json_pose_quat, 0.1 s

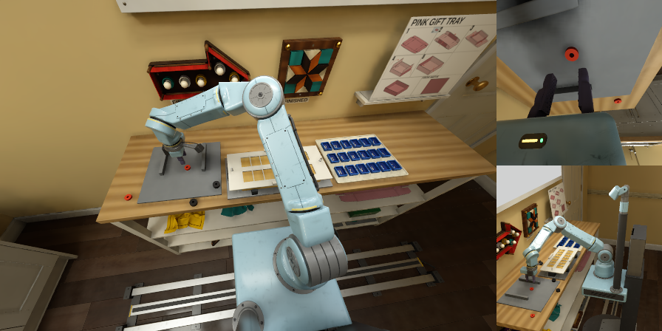R 466 385 81, 1 0 -100, -100 0 -1, 36. Base. Camera 13 174 614, 59 -8 -80, -13 -99 0
{"arm": {"position": [0.466, 0.385, 0.081], "rotation": [0.004, -0.706, 0.708, -0.001], "gripper": 0.036}, "base": [0.000, 0.000, 0.000]}

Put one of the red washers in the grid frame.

{"arm": {"position": [0.465, 0.386, 0.055], "rotation": [0.000, -0.708, 0.707, -0.004]}}
